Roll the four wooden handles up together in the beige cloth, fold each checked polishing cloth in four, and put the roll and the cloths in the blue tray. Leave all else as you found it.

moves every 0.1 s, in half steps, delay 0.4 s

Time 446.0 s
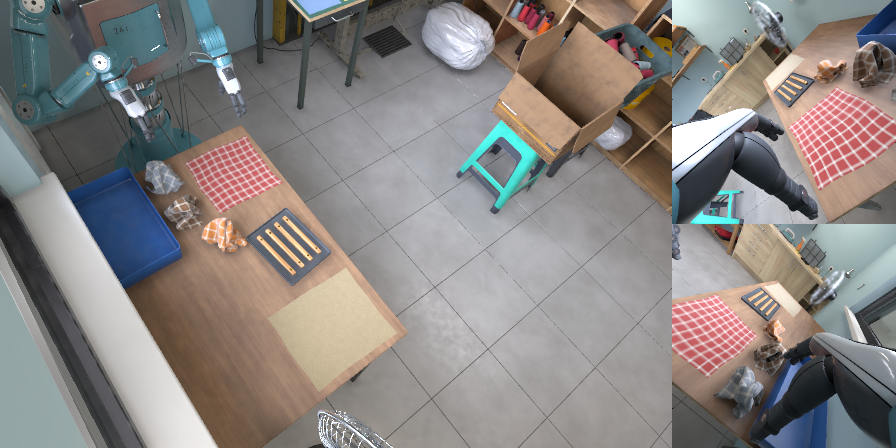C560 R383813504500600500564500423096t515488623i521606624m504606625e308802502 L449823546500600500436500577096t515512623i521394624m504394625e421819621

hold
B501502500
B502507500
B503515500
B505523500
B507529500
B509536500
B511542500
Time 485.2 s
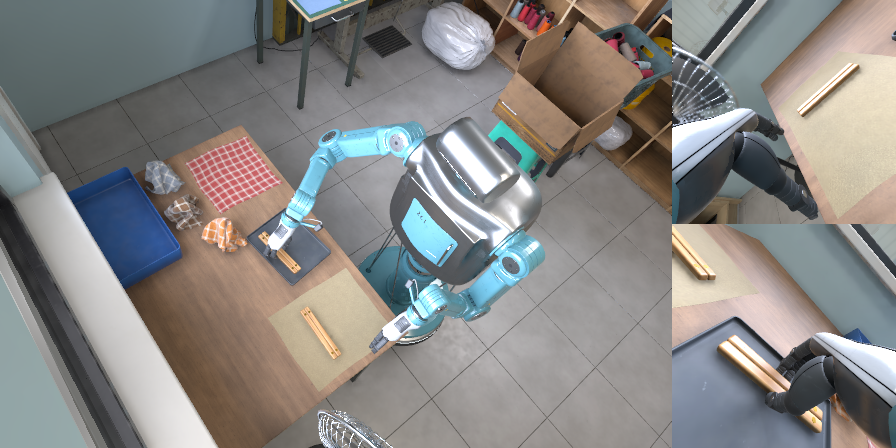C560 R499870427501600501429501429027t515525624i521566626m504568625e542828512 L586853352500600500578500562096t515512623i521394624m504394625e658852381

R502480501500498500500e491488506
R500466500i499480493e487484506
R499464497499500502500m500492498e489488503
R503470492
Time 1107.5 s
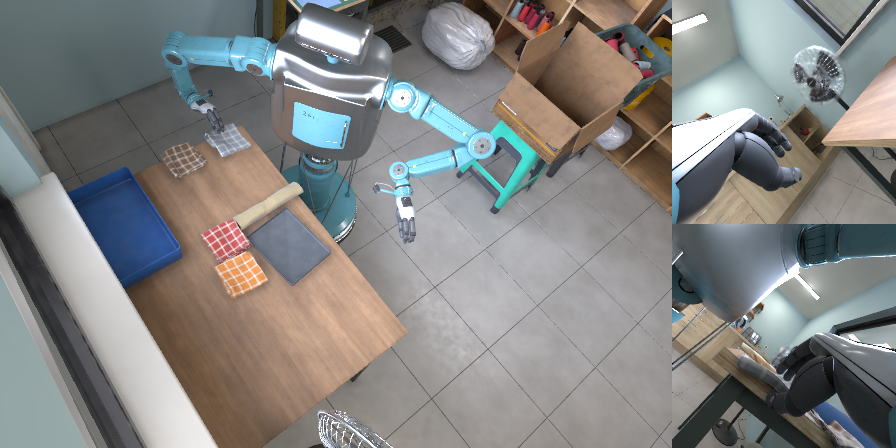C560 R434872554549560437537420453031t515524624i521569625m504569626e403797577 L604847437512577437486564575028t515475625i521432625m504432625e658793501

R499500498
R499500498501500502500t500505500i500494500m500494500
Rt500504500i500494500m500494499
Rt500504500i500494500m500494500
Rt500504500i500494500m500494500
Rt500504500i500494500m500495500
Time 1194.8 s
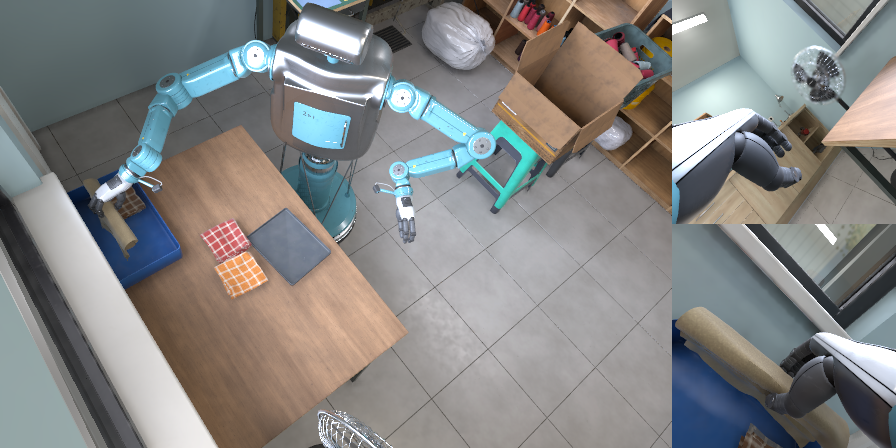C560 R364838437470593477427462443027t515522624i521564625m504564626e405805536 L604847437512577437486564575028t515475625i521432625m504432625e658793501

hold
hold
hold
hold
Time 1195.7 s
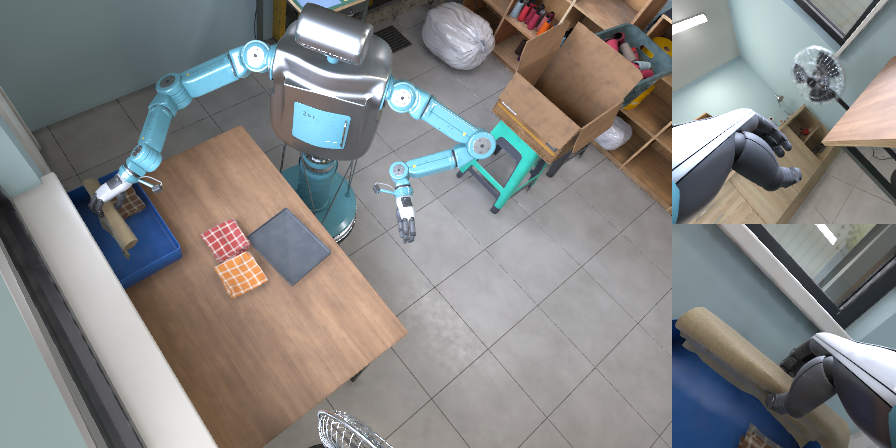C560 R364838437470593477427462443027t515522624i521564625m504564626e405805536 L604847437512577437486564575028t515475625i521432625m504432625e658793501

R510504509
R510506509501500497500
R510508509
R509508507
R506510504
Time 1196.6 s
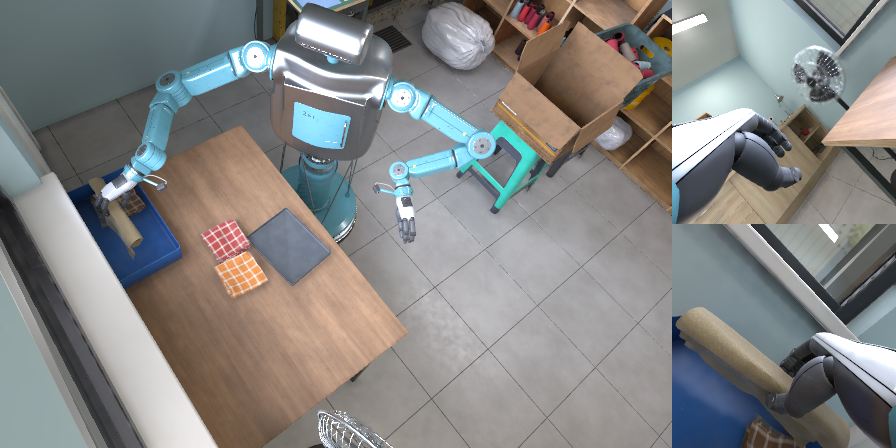C560 R368841440471593477426464443027t515522624i521564625m504564626e404805539 L604847437512577437486564575028t515475625i521432625m504432625e658793501

R498520501
R498522501
R497522499e501502497
R499522496499500498500
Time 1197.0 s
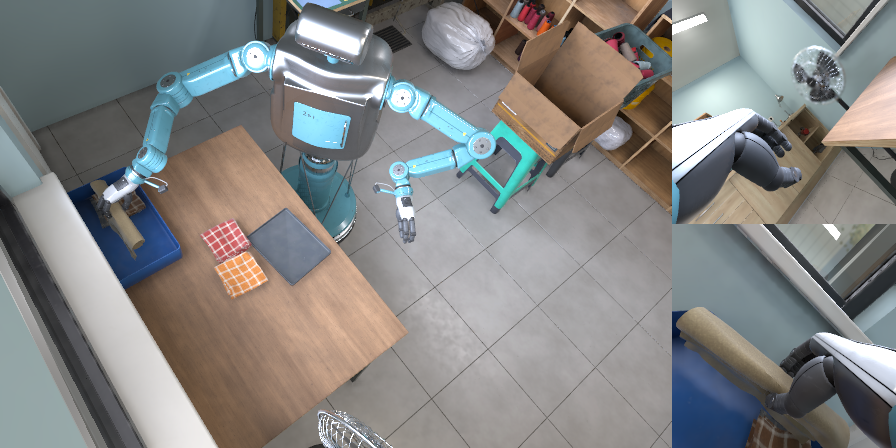C560 R368845440473594479426465442027t515522624i521564625m504564626e405806538 L604847437512577437486564575028t515475625i521432625m504432625e658793501

R496522495
R494522494
R492522494
R489520493
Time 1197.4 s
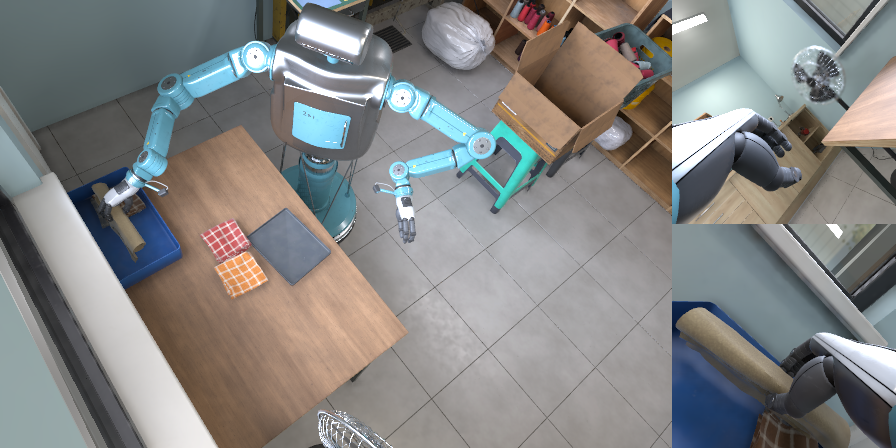C560 R367850440473594479426466443027t515522624i521564625m504564626e406807538 L604847437512577437486564575028t515475625i521432625m504432625e658793500

R491520493
R488518491
R488518491
R488516491
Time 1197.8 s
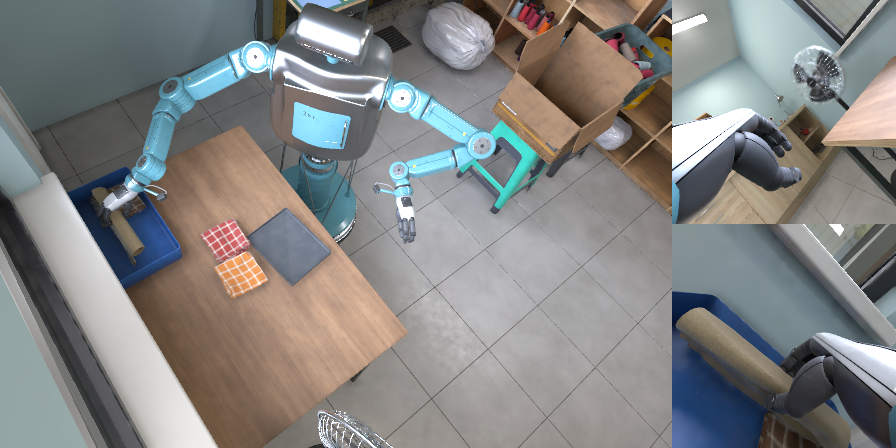C560 R366855439474594479426466443027t515522624i521564625m504564626e407809535 L604847437512577437486564575028t515475625i521432625m504432625e658793500

R488516491
R490516491
R488514491501500502500
R488512491
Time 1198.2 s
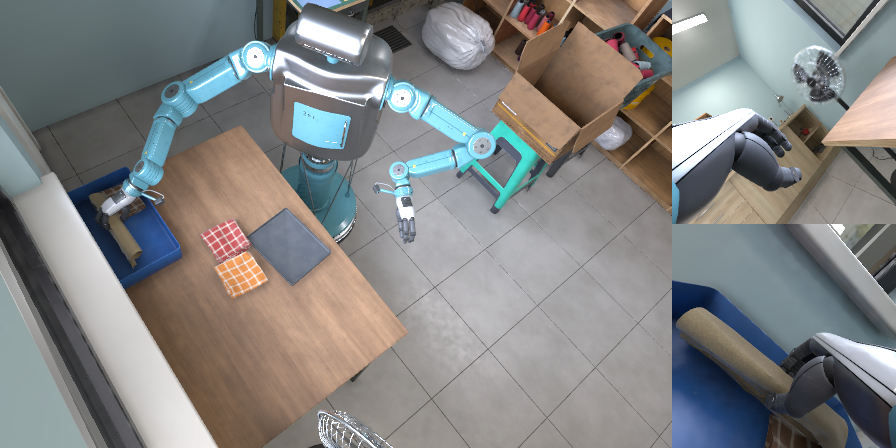C560 R363859437474594479425466443027t515522624i521564625m504564626e409811532 L604847437512577437486564575028t515475625i521432625m504432625e658793501

R490512491
R491512493498500501500
R491512493
R489510493499500503500
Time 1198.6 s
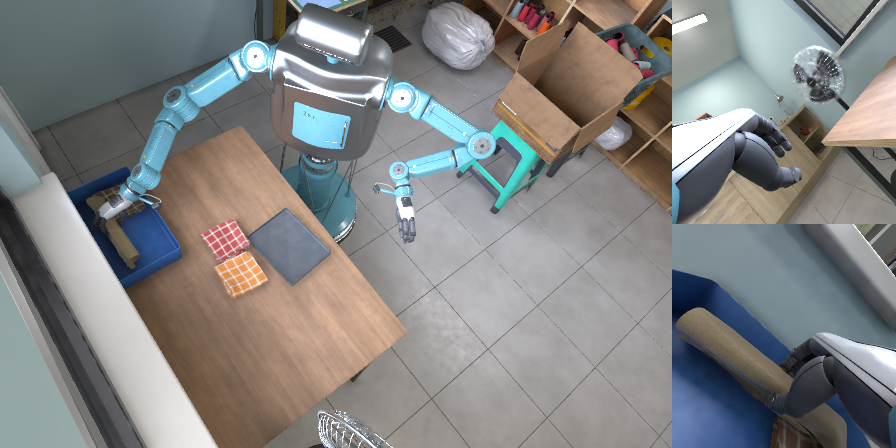C560 R361862435473594479426466442027t515522624i521564625m504564626e411812529 L604847437512577437486564575028t515475625i521432625m504432625e658793501

R491508493
R494508494499500503500
R494508494
R494508494498500501500
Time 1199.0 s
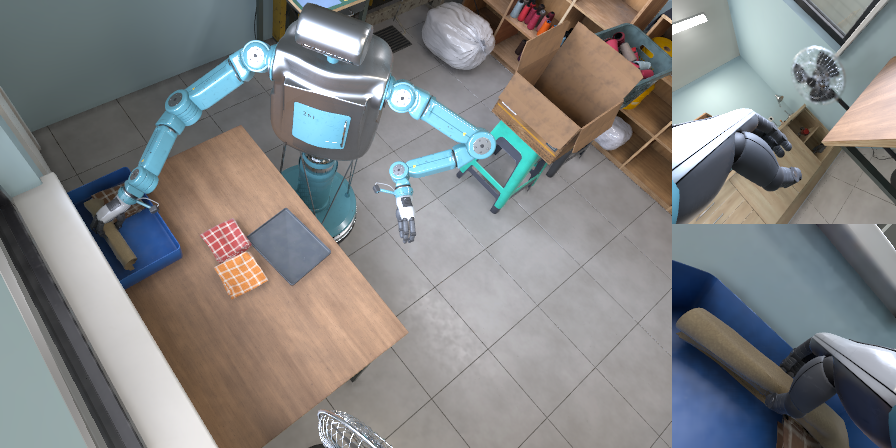C560 R359865433472594478426465443027t515522624i521564625m504564626e413813525 L604847437512577437486564575028t515475625i521432625m504432625e658793500

R494506496
R495504498
hold
hold
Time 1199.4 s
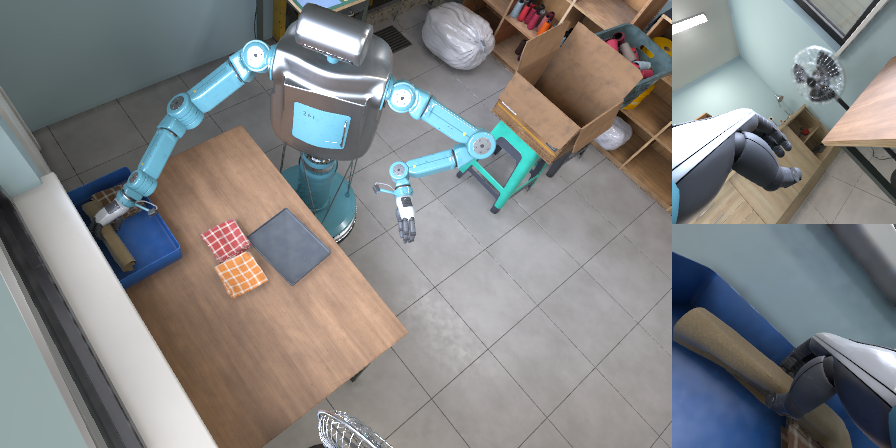C560 R357866431471593477427463443027t515522624i521564625m504564626e415813523 L604847437512577437486564575028t515475625i521432625m504432625e658793500

hold
hold
hold
hold
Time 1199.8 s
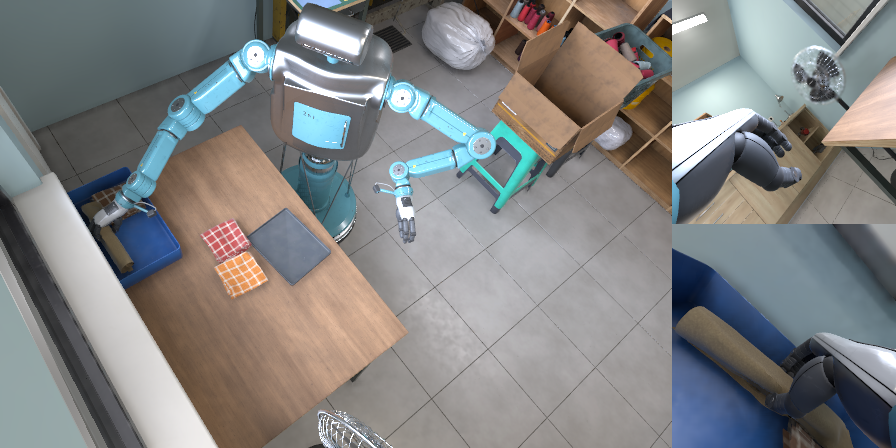C560 R356867431471593477427463443027t515522624i521564625m504564626e416813521 L604847437512577437486564575028t515475625i521432625m504432625e658793500

hold
hold
hold
hold
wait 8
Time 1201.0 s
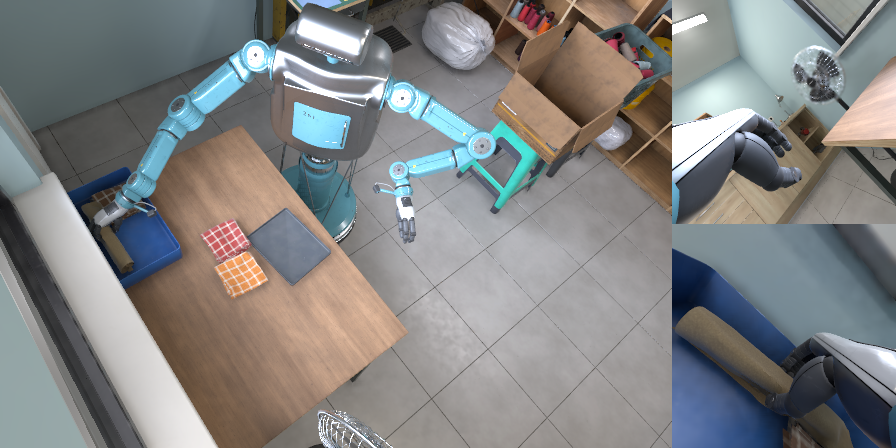C560 R356867431471593477427463443027t515522624i521564625m504564626e416813522 L604847437512577437486564575028t515475625i521432625m504432625e658793500

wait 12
R500502500
R500504500499500503500
R500504500
R500504500
R500504500
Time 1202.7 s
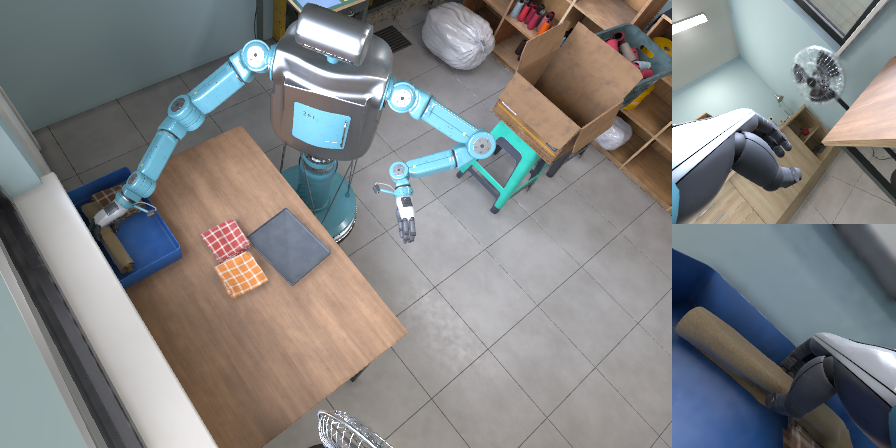C560 R356867431471593477427463443027t515522624i521564625m504564626e416813521 L604847437512577437486564575028t515475625i521432625m504432625e658793500

hold
R500500500
hold
hold
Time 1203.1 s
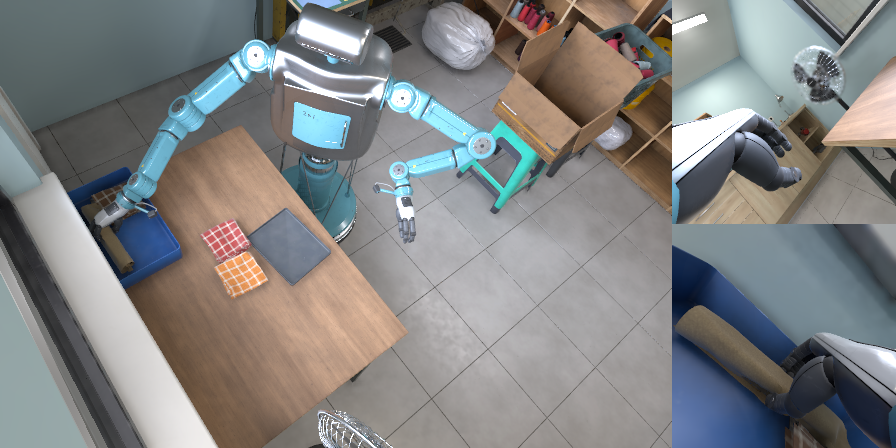C560 R356868431470593476427462443027t515522624i521564625m504564626e416814521 L604847437512577437486564575028t515475625i521432625m504432625e658793501

hold
hold
hold
hold
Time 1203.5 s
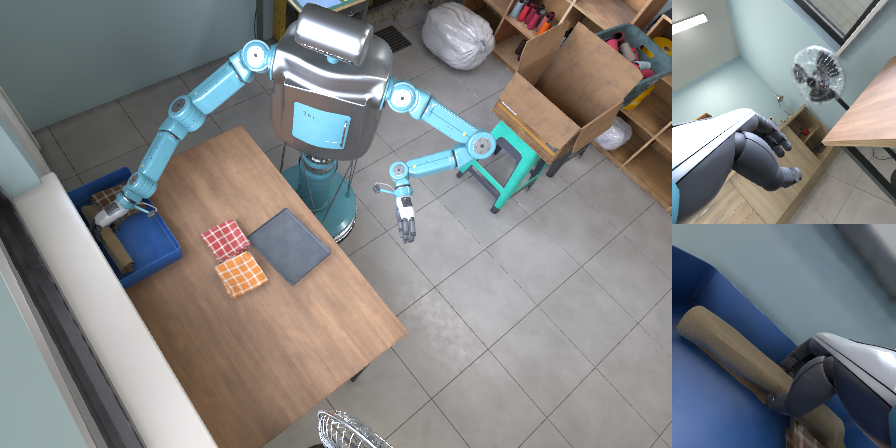C560 R356868431470593477427462443027t514522624i521564625m504564626e416814521 L604847437512577437486564575028t515475625i521432625m504432625e658793500

hold
R499500503t503524494i500486496m500492497
Rt502512497i500497498m500500498
R501498502t501499500i500509500m500509499
R503498501t500494500i500512500m500510499
R503496503t500493501i500511500m500511500
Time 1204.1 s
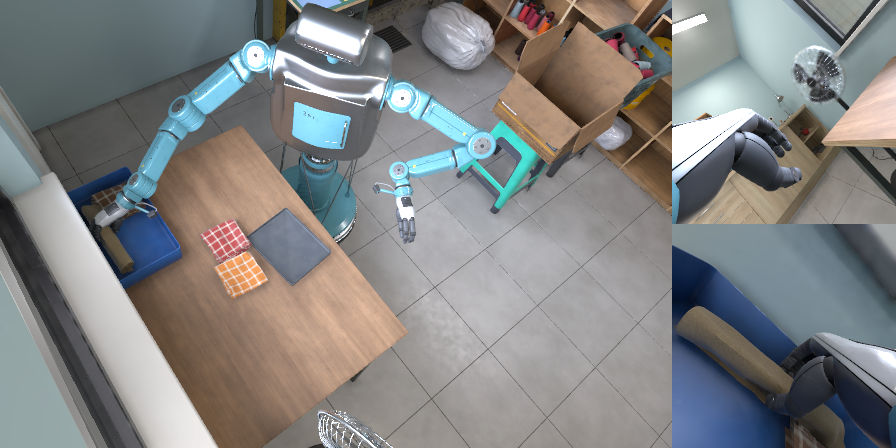C560 R356868431470593477427462443027t515522624i521564625m504565626e416814522 L604847437512577437486564575028t515475625i521432625m504432625e658793500

Ri500506500m500506500
R503498501t500498500i500502500m500502500
hold
Ri500499500
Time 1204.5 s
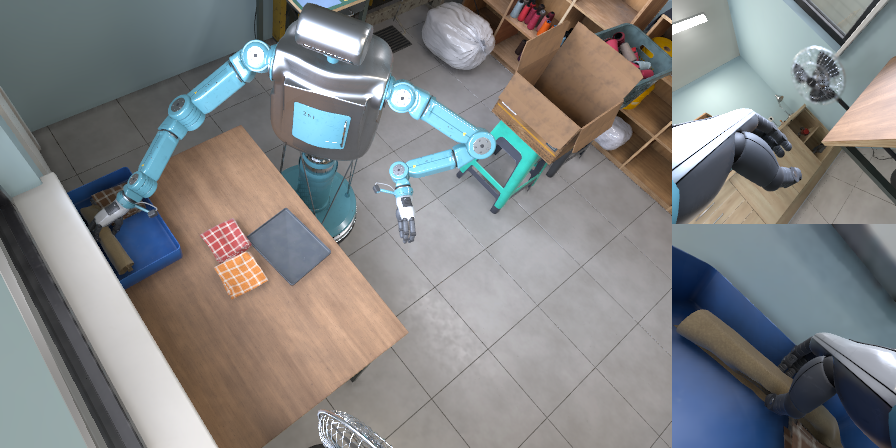C560 R357867432470593477427462443042t515518624i521575625m504575625e415814523 L604847437512577437486564575028t515475625i521432625m504432625e658793500

hold
hold
hold
hold
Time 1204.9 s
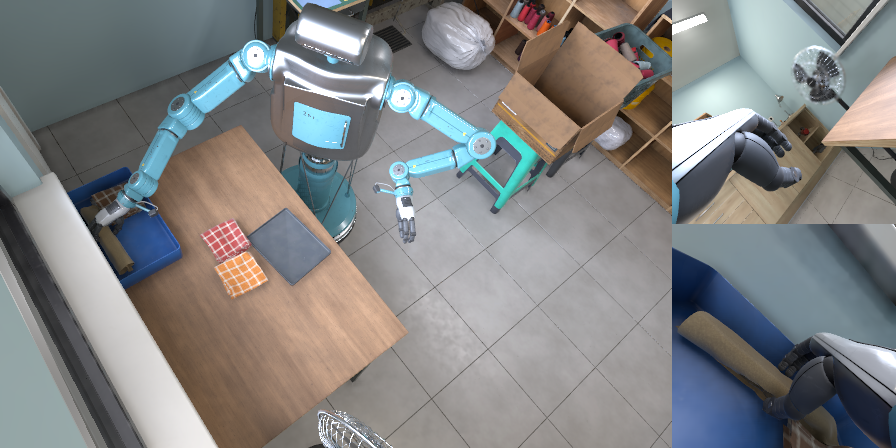C560 R357867432470593477427462443046t515517624i521577625m504577625e415814523 L604847437512577437486564575028t515475625i521432625m504432625e658793501

R500498500
R500490500502500499500
R501480502
R503472501
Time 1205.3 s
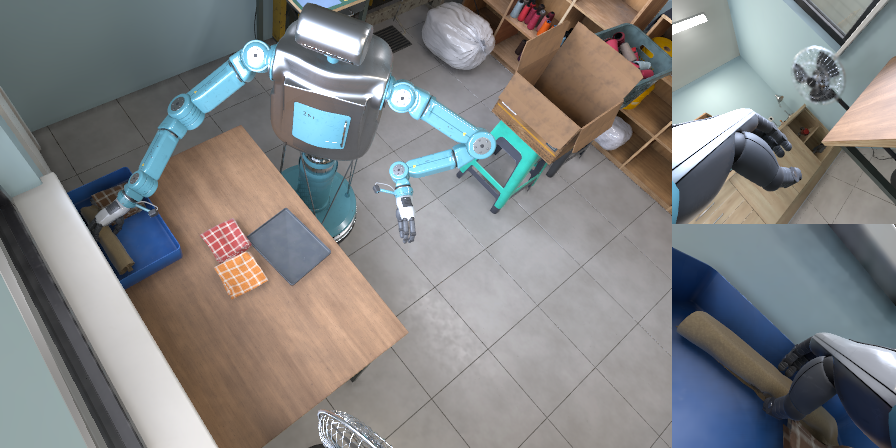C560 R357867432470593477427462443045t515517624i521577625m504577625e415814523 L604847437512577437486564575028t515475625i521432625m504432625e658793501

R503468501
R505466502
R508464506
R511466507
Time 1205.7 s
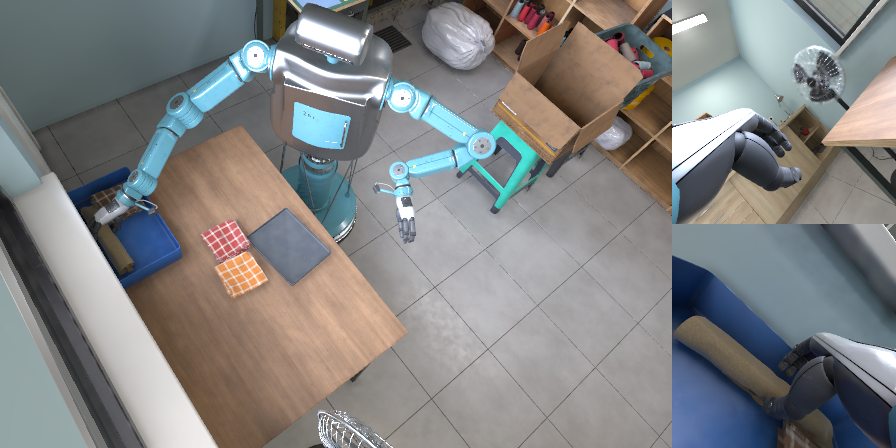C560 R357863432471593477427463443045t515517624i521577625m504577625e414813525 L604847437512577437486564575028t515475625i521432625m504432625e658793500

R512470509
R513476508
R513480508
R508488506
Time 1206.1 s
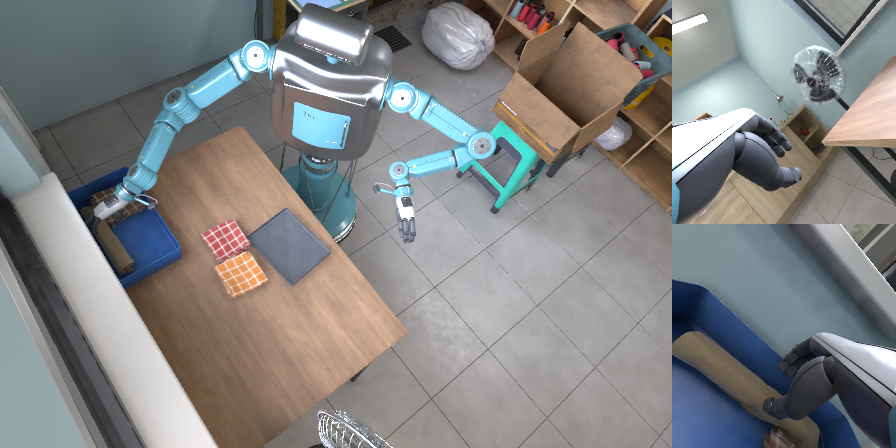C560 R359855433470593477427463443045t515517624i521577625m504577625e411811528 L604847437512577437486564575028t515475625i521432625m504432625e658793500

hold
hold
hold
R517488500t500505500i500495500m500495500
